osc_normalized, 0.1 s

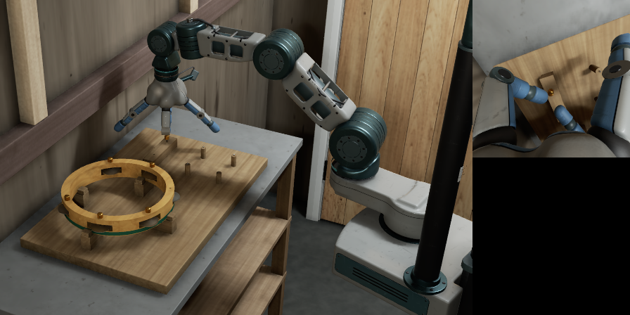R 698 158 926, 0 0 -100, -68 73 0, 22, tips 0 -20 127, 124 0 138, 0 20 127, -124 0 138. Camera -557 1405 1928, 54 -66 -52, -76 -65 4

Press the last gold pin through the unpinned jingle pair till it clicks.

[0.001, 0.000, -0.038, 0.000, 0.000, 0.000, 0.73, 0.000, 0.000, 0.000, -0.005, 0.000, 0.007, 0.000, -0.008, -0.009, 0.000, 0.000, 0.000]
